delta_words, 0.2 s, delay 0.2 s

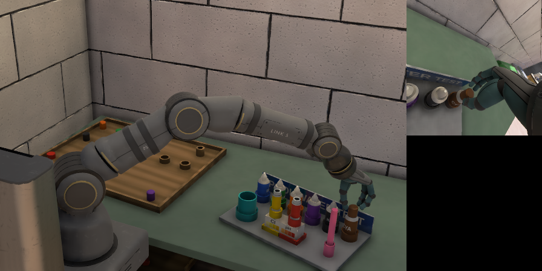R 374 724 1131, -1 100 0, 97 1 25, 28, tips 13 19 105, 20 60 106, 5 59 105. Base. Camera 1692, 1 44 90, 100 -2 0

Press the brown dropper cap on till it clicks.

R right 1 up 12 tipaway 0 open 4t500497500i500501500m500502500 B500500500
